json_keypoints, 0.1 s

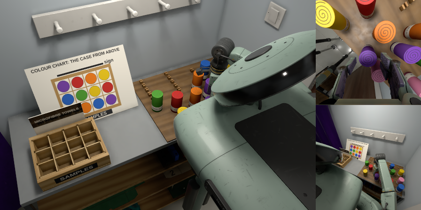R 471 -185 919, 0 0 -100, 76 -65 0, 64. Base. Camera -128 406 1709, 60 -32 -73, -45 -89 2
{"arm": {"points": [471.3, -184.5, 1039.5, 439.0, -157.2, 919.5, 502.8, -212.2, 919.4]}, "base": [0.0, 0.0, 0.000]}

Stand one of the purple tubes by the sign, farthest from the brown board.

{"arm": {"points": [471.1, -184.5, 1021.5, 439.0, -157.2, 901.5, 502.8, -212.2, 901.5]}}
